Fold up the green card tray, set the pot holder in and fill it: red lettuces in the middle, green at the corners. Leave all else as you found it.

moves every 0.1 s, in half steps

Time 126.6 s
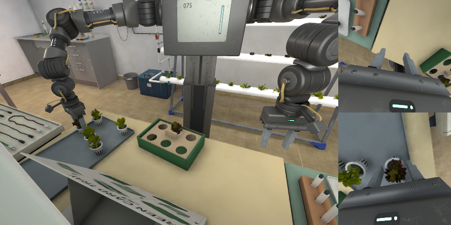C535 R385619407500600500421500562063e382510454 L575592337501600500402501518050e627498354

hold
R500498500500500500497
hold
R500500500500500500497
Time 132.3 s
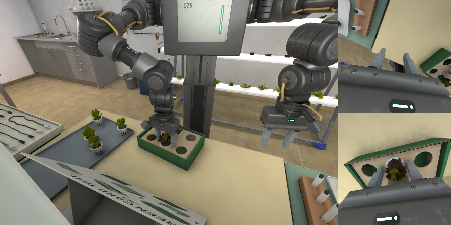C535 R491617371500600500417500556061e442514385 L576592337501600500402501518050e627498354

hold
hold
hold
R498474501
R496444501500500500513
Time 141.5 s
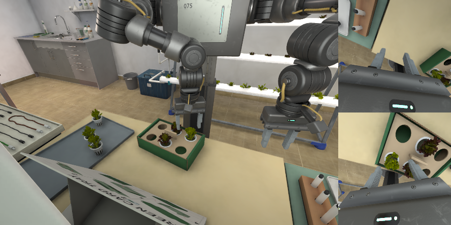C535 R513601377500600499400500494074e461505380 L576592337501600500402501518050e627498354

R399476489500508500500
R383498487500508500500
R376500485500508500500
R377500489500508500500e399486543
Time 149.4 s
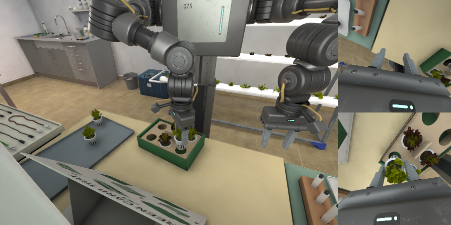C535 R506604360500600500470500595052e457505380 L575592337501600500402501518050e628498354

R500568500
R500560500
R500540500
R500522500497500499509
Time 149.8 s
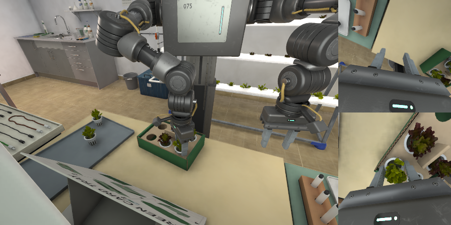C535 R506616360500600500469500595052e459514381 L575592337501600500402501518050e628498354

R500508500
R498502501500500500500
hold
hold
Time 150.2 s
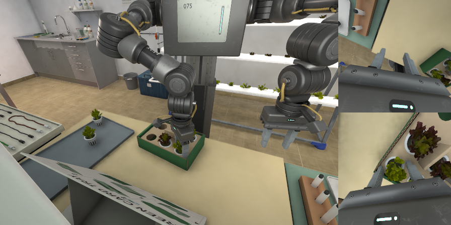C535 R506617360500600500470500595061e458515381 L575592337501600500402501518050e628498354

hold
R500474500e496472500
R498444501500500500513
R488420503
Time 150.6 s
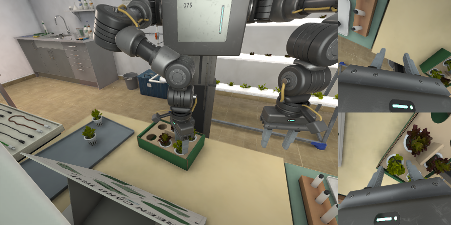C535 R505609360500600500469500595062e458510380 L575592337501600500402501518050e627498354

R471422509
R439444516500502500500
R408476524
R390494527
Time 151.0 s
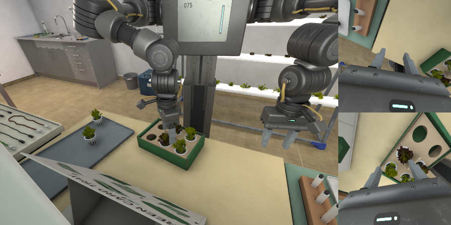C535 R491600364500600500470500596074e445501384 L576592337501600500402501518050e627498354

R384500527e400488542
R386500528500502500500e403484548
R389500529
R388498527
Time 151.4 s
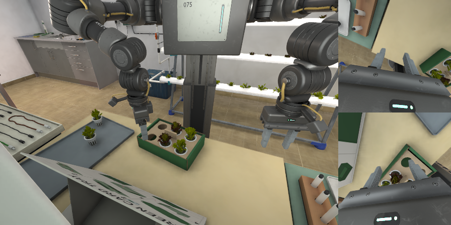C535 R467600370500600500471500596074e423499394 L576592337501600500402501518050e627497354

R386502528
R384500527
R384500529500502500500e424490574
R387500530e436488571
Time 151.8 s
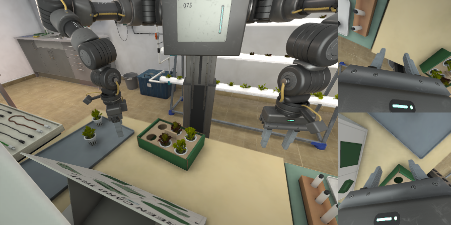C535 R443600376500600499472501596074e406498408 L575592337501600500402501518050e627498354

R387500530501502502500e437492575
R388498527e442510577
R386500528e446516580
R386500528500502500500
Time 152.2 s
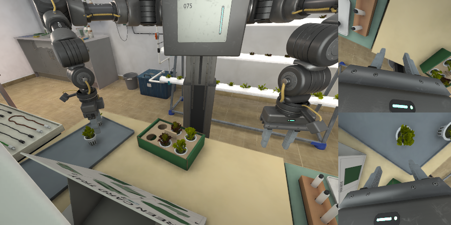C535 R419600382500600500473500596074e393499425 L575592337501600500402501518050e628498354

R390500527
R404500523
R426500519
R456498509
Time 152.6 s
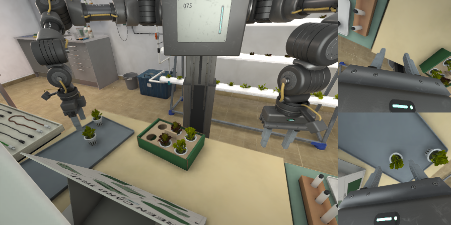C535 R400600387500600500473501596074e387500437 L575592337501600500402501518050e628498354

R482498503
hold
R500500500
hold
hold
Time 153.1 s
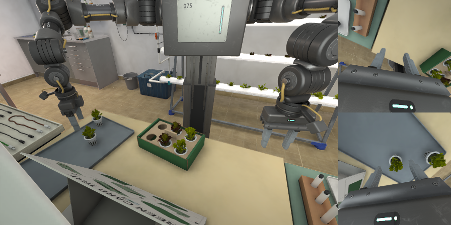C535 R399600387500600500473500596074e387500438 L575592337501600500402501518050e628498354

R512510504500506500497
R524522506500510500500
R527538504500512500497
R521550504500510500500
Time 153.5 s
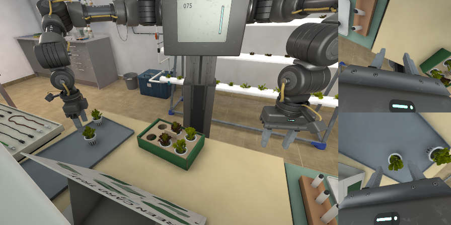C535 R403604387500600500479500598068e387502437 L575592337501600500402501518050e627498354

R510560503500506500497
R503562501500504500500
R500556500500502500497e507538486
R500542500e505532491
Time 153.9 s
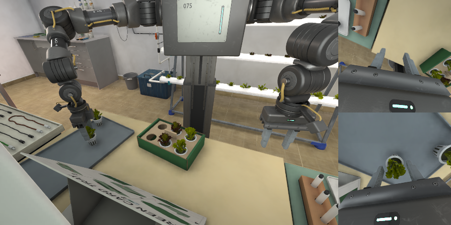C535 R404616388500600500482500598062e389510434 L575592337501600500402501518050e628498354

R501522502
hold
hold
R500500500500500500497
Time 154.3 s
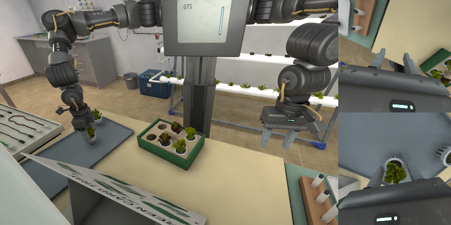C535 R404619388500600500482500598062e389512434 L575592337501600500402501518050e628498354

hold
R500500500500500500497
hold
R500498500500500500497
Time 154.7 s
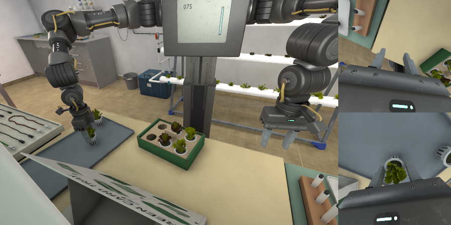C535 R404619388500600500482500598056e389512434 L575592337501600500402501518050e628498354

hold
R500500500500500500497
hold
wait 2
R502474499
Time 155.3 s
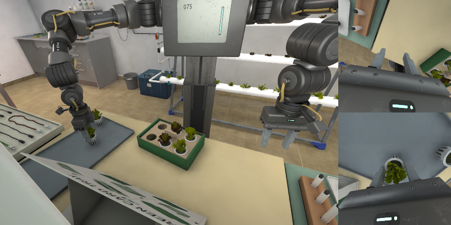C535 R404619388500600500482500598052e389512433 L575592337501600500402501518050e628498354

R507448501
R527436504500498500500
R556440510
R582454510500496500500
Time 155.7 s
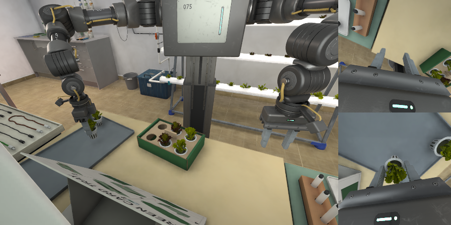C535 R410608389500600500482500598053e388506435 L575592337501600500402501518050e628498354

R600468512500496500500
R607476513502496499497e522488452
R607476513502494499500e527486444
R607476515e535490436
